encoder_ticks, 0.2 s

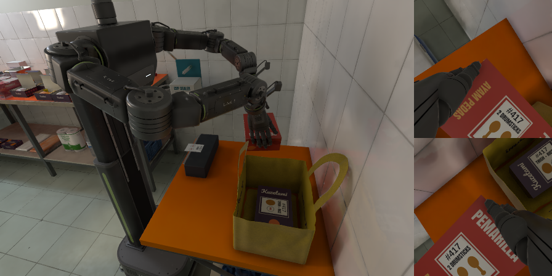R joints 74 20 -84 79 85 -62 128, 562 61 240, -11 88 -47, 32 -42 -85, 26, tips 46 87 63, 22 121 79, 4 130 84, -15 123 80, -34 104 70. L joints 73 56 -87 107 75 -55 154, 540 149 239, 33 -82 -47, -8 -52 85, 24, tips 46 -87 62, 22 -120 82, 4 -128 87, -15 -121 82, -33 -103 71. Torso joints 882. Base. Camera 641 -651 622, -33 78 -53, 94 34 -8
2892,2277,1094,2947,3010,1347,3508,26,46,87,63,22,121,79,4,130,84,-15,123,80,-34,104,70,2880,2684,1062,3268,2906,1421,3801,24,46,-87,62,22,-120,82,4,-128,87,-15,-121,82,-33,-103,71,882,0,0,2048

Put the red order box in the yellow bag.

2921,2306,1130,2902,3062,1307,3451,23,46,88,63,22,119,82,4,129,86,-15,121,82,-34,103,71,2929,2585,1080,3177,2959,1378,3773,22,46,-87,62,22,-118,84,4,-127,88,-15,-119,84,-33,-103,72,881,0,0,2048
